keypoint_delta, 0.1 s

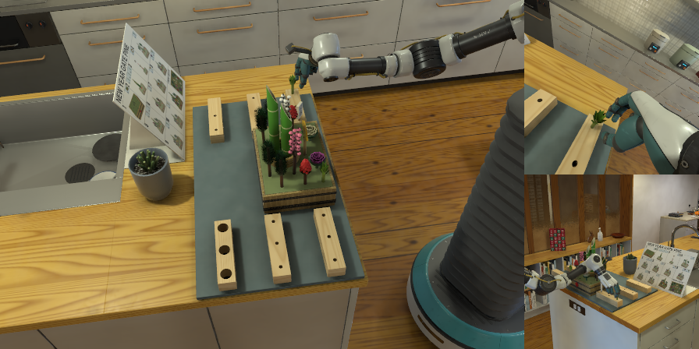R 76 958 1293, -22 97 -3, -11 0 99, 25, tips 15 27 125, 24 67 125, 6 67 125, -10 41 66, -21 39 60. Base. Camera 1054, -4 74 67, 100 6 0

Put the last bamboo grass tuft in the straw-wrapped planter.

R498502500500500495499500504t500499499i500500500l500500500 B500500500
